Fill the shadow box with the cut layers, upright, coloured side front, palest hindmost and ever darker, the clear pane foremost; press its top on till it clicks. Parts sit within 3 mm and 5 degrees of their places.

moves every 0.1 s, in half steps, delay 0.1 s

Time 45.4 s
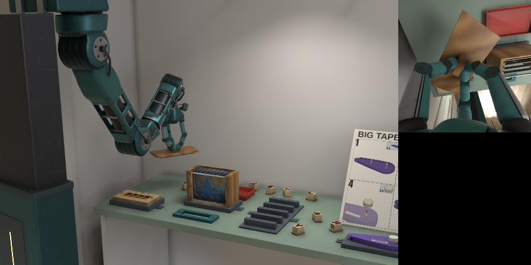C512 R478615711513599504528501404007t500477652i505503651m495503650e447594644

R569486440498568499500
R570492439498568499500
R571500441498568499500
R567506443498566499500
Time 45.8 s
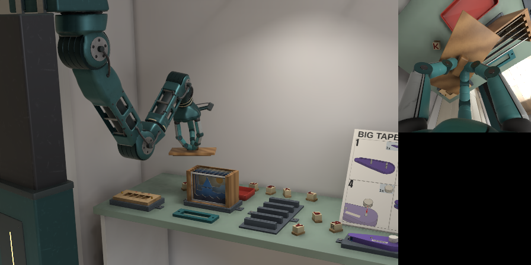C512 R493613698513599497477500403007t500477652i505503651m495503650e450595639

R551516456498550499500
R534522471500532500500
R516516487498516499500
hold
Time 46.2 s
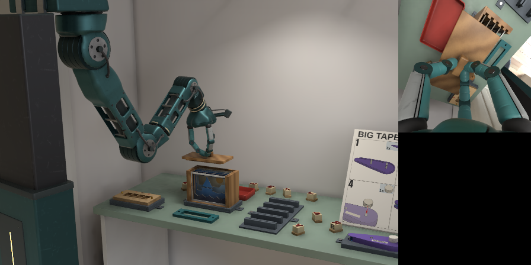C512 R501617691511599494452500412007t500477652i505503651m495503650e451596637

R499498502
hold
hold
hold
R506506477503500497500
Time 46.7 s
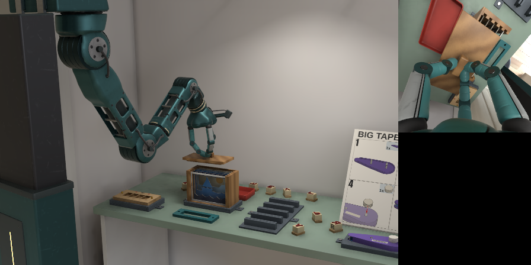C512 R501617691512599493451500413007t500477652i505503651m495503650e451596637

R512514453502498494500
R513520446501498493500
R512522453499498494500
R507520472
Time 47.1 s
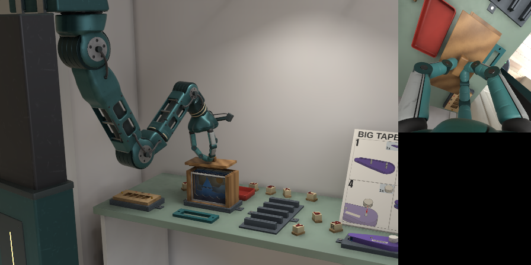C512 R503619683516599494452502412007t500477652i505503651m495503650e448599631

R503514493
hold
R499502504
R496500505
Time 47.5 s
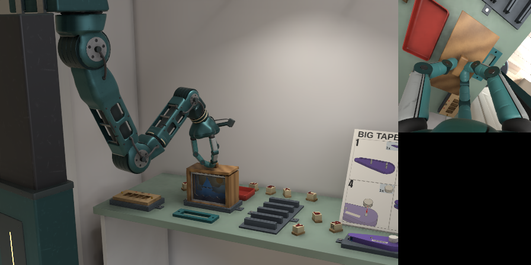C512 R504623680517598494453503412007t500477652i505503651m495503650e447601628

hold
R496500502502500501500
R499500502503500503500
R500502500503500505500
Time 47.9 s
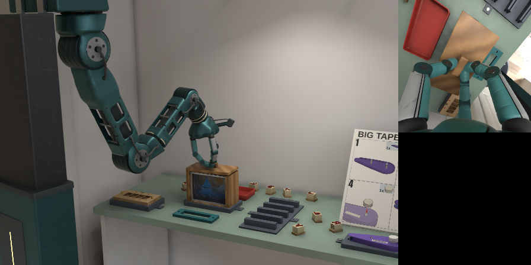C512 R504623680516599494453503412007t500477652i505503651m495503650e447601628

R500504500503500505500
R500508500502500504500
R500514500
R501520498
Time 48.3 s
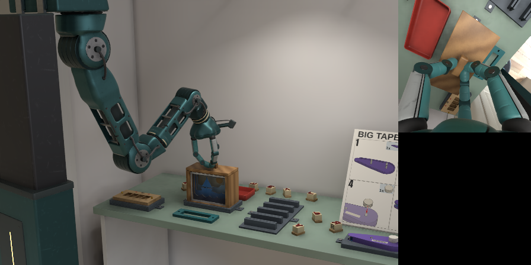C512 R504623680513599497452503412007t500477652i505503651m495503650e448601627

R503526500
Rt500533481i467481467
hold
hold
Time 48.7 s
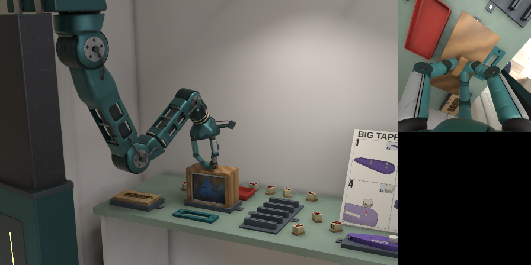C512 R504623680514599497452504412007t500477652i505503651m495503650e448601627

R502518501t500518492i481489486m518489487
R502514501t500500499i499500500m501500500
R502512501t500499500i501500500m499500500
R500510500t500498500i501501500m499501500
R500504500t500498500i501501499m499501499
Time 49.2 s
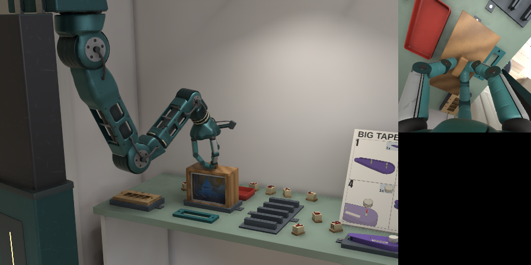C512 R504624680513599497452504412011t500475652i507504652m493504651e448601627

R501498498499500502500t500497500i502501499m498501499
R500482500t500491501i512507500m487507501
R498462499t500484500i524514500m477513501
R490444490t500489500i519511501m481511502
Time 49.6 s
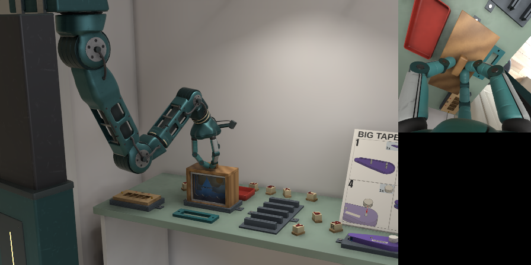C512 R504622680513599497452503412018t500471652i510506651m490506650e448601628

R481432479t500497500i511506501m489506501
R470432470t500504500m497502501
R466440465t500505500
R470454470t500505500
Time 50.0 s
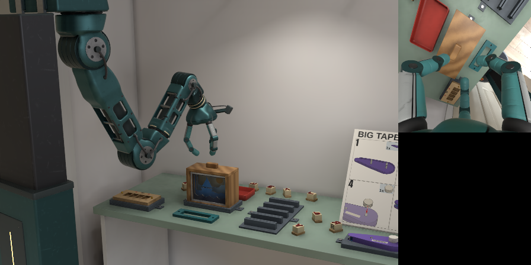C512 R499607675513599497453504412051t500463652i528516652m472516652e451599630

R479468478t500504500
R489484488
R497494497
hold
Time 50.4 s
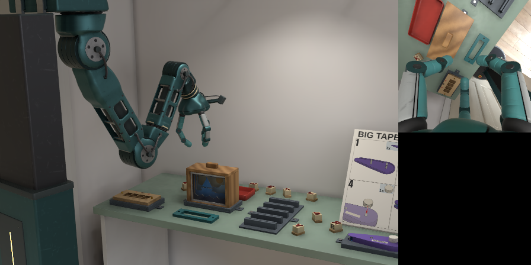C512 R495601671513599497452504412049t500467652i528516652m472516652e452598631

hold
hold
hold
hold
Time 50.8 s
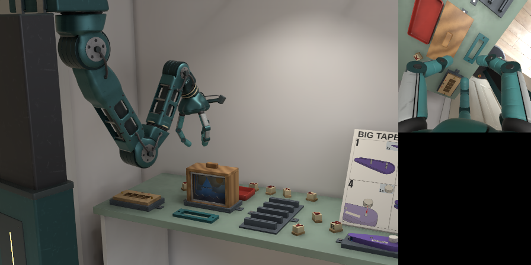C512 R495601672513599496452503412048t500468652i528516652m472516652e452598631

hold
hold
hold
hold
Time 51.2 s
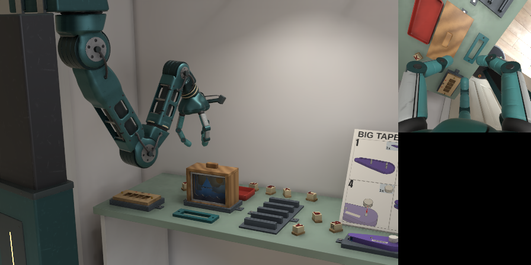C512 R495601672513599496452503412048t500468652i528516652m472516652e452598631

hold
hold
hold
hold
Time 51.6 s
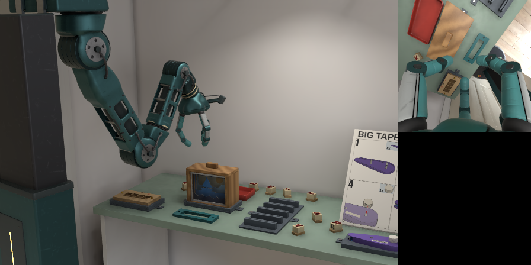C512 R495601672513599496452503412048t500468652i528516652m472516652e452598631

done
